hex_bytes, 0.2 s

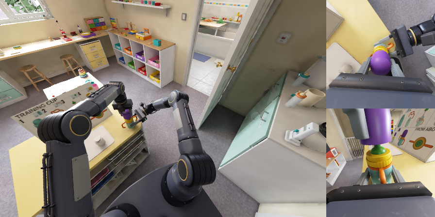R -250 686 464, -79 20 -57, -59 0 81, 58. L -249 583 463, 0 100 0, 100 0 6, 54. Base. Camera 731, 0 75 66, 100 0 0

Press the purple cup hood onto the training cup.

8008008008008008008F37FB8058547EE7F08009A3800800800
